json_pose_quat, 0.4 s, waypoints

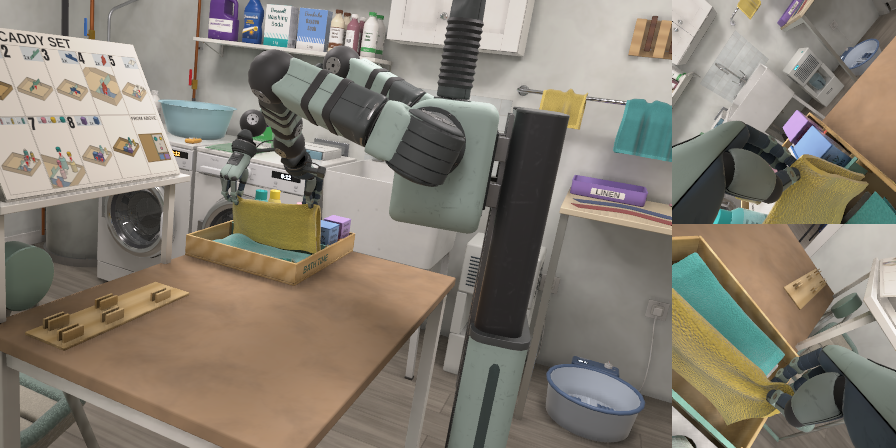R 564 -239 133, -2 -18 -98, 18 97 -18, 0, tips 15 38 102, 19 51 105, 1 44 102, -8 36 47. L 362 -228 156, -3 -15 -99, 18 97 -16, 0, tips 13 -37 102, 17 -50 105, 3 -50 105, -10 -44 102. Base. Camera -5 1128 480, 21 -95 -25, -96 -25 12
{"right": {"position": [0.564, -0.239, 0.133], "rotation": [0.003, -0.092, -0.992, 0.091], "gripper": 0.000, "thumb": [0.015, 0.038, 0.102], "index": [0.019, 0.051, 0.105], "middle": [0.001, 0.044, 0.102], "ring": [-0.008, 0.036, 0.047]}, "left": {"position": [0.362, -0.228, 0.156], "rotation": [0.007, -0.094, -0.993, 0.078], "gripper": 0.000, "thumb": [0.013, -0.037, 0.102], "index": [0.017, -0.050, 0.105], "middle": [0.003, -0.050, 0.105], "ring": [-0.010, -0.044, 0.102]}, "base": [0.000, 0.000, 0.000]}

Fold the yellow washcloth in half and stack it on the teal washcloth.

{"right": {"position": [0.567, -0.227, 0.123], "rotation": [0.004, -0.092, -0.989, 0.112], "thumb": [0.018, 0.063, 0.085], "index": [0.017, 0.032, 0.097], "middle": [0.004, 0.034, 0.095]}, "left": {"position": [0.365, -0.214, 0.146], "rotation": [0.007, -0.095, -0.992, 0.079], "thumb": [0.018, -0.065, 0.084], "index": [0.017, -0.027, 0.094], "middle": [0.004, -0.039, 0.100], "ring": [-0.010, -0.043, 0.102]}, "base": [0.000, 0.000, 0.001]}
